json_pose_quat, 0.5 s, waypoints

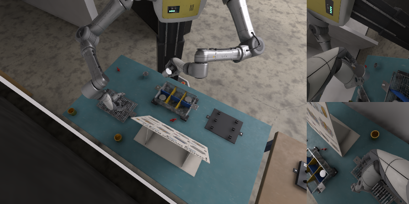R 509 -394 992, -53 64 -56, 67 -9 -74, 39, tips 12 13 134, 16 89 135, 6 47 80, -11 44 71. L 385 -104 1075, -12 -56 -82, 90 29 -33, 23, tips 14 -23 134, 16 -77 135, 7 -48 68, -11 -47 60. Base. Camera 1017 -243 1843, -49 3 -87, 11 99 -3
{"right": {"position": [0.509, -0.394, 0.992], "rotation": [0.467, -0.736, -0.487, 0.050], "gripper": 0.039, "thumb": [0.012, 0.013, 0.134], "index": [0.016, 0.089, 0.135], "middle": [0.006, 0.047, 0.080], "ring": [-0.011, 0.044, 0.071]}, "left": {"position": [0.385, -0.104, 1.075], "rotation": [0.109, 0.526, 0.796, -0.280], "gripper": 0.023, "thumb": [0.014, -0.023, 0.134], "index": [0.016, -0.077, 0.135], "middle": [0.007, -0.048, 0.068], "ring": [-0.011, -0.047, 0.060]}, "base": [0.000, 0.000, 0.000]}

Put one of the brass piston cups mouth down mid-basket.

{"right": {"position": [0.599, -0.438, 0.970], "rotation": [0.201, -0.747, -0.634, 0.020], "gripper": 0.040, "thumb": [0.012, 0.012, 0.134]}, "left": {"position": [0.388, -0.098, 1.022], "rotation": [0.045, 0.621, 0.775, -0.111], "gripper": 0.008, "thumb": [0.017, -0.058, 0.123], "index": [0.021, -0.043, 0.123], "ring": [-0.011, -0.046, 0.061]}}
